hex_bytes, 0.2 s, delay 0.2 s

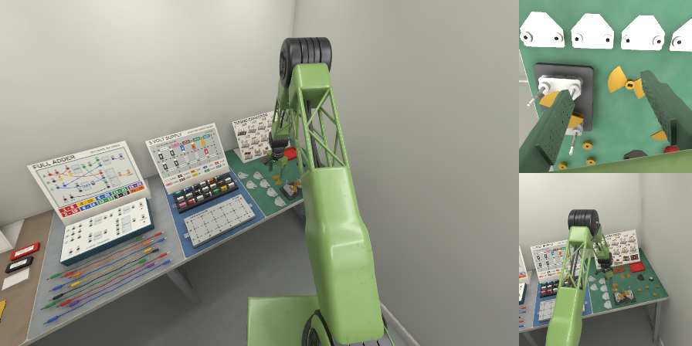R 100 794 830, 1 100 -1, -73 2 68, 76. Base. Head -1 44. Camera 919, 0 69 72, 100 0 0

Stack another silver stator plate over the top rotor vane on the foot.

95B9DE92A7E97FC89944F800800800800800
